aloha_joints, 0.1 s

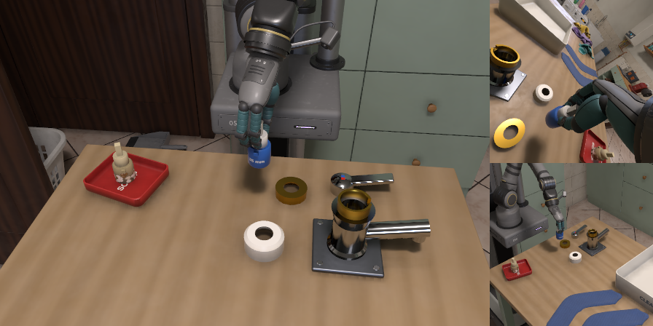R joints 78 -30 75 117 25 37 9, 470 45 140, -1 0 -100, 94 -34 -1, 18, tips 12 21 104, 17 51 105, 3 51 105. Torso joints 457. Camera 985 105 516, -76 -12 -63, -14 99 -3
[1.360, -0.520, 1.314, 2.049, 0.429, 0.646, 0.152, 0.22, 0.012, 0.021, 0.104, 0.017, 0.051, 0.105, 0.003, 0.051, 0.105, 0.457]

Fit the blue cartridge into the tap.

[1.332, -0.262, 1.377, 1.978, 0.353, 0.587, -0.122, 0.03, 0.014, 0.042, 0.098, 0.017, 0.037, 0.100, 0.004, 0.044, 0.103, 0.457]
